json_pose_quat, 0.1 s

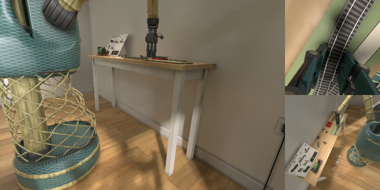R 640 -265 843, 0 1 -100, -95 -33 -1, 32. Base. Camera -78 -1081 855, 59 75 -29, 79 -61 4
{"arm": {"position": [0.640, -0.265, 0.843], "rotation": [0.004, -0.814, 0.580, 0.000], "gripper": 0.032}, "base": [0.000, 0.000, 0.000]}

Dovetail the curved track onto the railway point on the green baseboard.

{"arm": {"position": [0.639, -0.264, 0.836], "gripper": 0.001}}
